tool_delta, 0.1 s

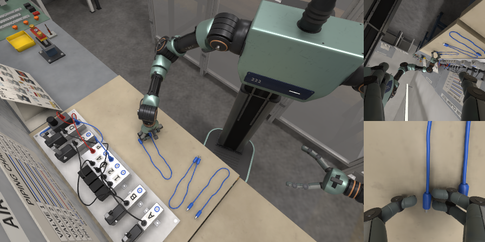R -144 955 477, -6 100 5, -86 -2 -51, 24, tips 0 -21 129, 12 20 130, -12 20 130. L 456 723 232, -75 35 57, -45 36 -82, 126, tips 0 75 145, 12 -74 147, -12 -74 147. Base. Camera 1780, 2 86 51, 100 -2 0

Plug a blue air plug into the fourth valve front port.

R500501500500500500501t500500500i500500500m500500500 L500500500500500500500 B500500500
